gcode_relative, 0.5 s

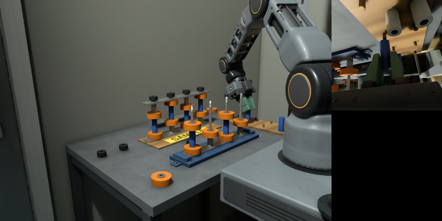R 398 -240 930, -53 10 -84, -18 -98 0, 16. Base. Camera -170 634 1182, 75 -62 -25, -64 -77 -3

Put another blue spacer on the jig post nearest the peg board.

G91 G1 X-20.7 Y62.5 Z77.8 A-0.1 B-0.1 C4.7 S0.0
